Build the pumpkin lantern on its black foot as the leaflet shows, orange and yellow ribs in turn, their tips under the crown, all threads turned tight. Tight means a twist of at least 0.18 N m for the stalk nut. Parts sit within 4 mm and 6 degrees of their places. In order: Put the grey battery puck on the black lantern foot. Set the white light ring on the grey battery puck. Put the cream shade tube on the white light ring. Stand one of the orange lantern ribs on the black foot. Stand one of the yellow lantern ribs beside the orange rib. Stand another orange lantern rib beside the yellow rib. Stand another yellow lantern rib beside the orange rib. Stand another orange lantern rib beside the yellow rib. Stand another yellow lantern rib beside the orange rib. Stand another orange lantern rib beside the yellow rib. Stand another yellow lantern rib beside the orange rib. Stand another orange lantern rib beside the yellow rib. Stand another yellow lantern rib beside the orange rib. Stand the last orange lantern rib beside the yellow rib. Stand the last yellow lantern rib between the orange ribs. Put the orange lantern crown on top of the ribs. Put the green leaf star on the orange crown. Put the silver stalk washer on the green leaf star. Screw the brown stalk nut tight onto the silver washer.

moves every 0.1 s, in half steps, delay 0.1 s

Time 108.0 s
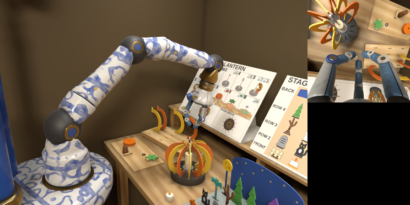C519 R538608507474596494482501598017t500483646i514508647m485508646e481531481

R448500611502574501500e465498531
R448504611502576504500e466500529
R448506611505572506500e467502528
R448504611508566506500e465502527
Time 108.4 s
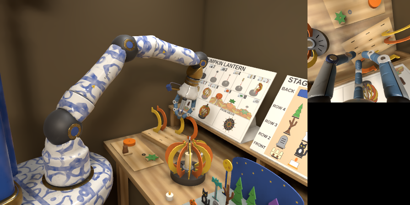C519 R526608532474596509536501593017t500483646i514509647m485508647e473531489

R449504609506558505500
R450502605506548505500
R458502591506538505500
R469504569505524504500
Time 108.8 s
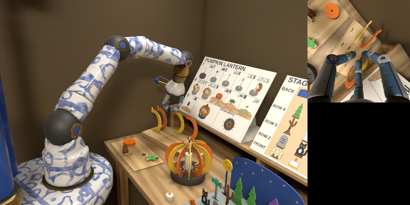C519 R515609556477595522571501571017t500483646i515509647m485508647e465532495

R479508545504512501500
R489516522
R494516508502502501500
hold
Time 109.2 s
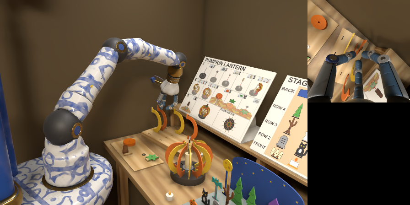C519 R511611564478594526577500564017t500483646i514509647m485508647e463535498

hold
hold
hold
hold
R498510503
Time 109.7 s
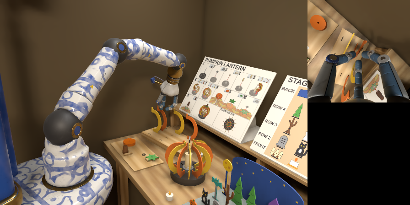C519 R511612564477594526577500564017t500483646i514509647m485508647e463535498

R495522506501500498500t500502500i498499500m502499500
R494524508t500504500i496497500m504498500
R495520506m504498500
R498512503t500504500i496497500m505498500
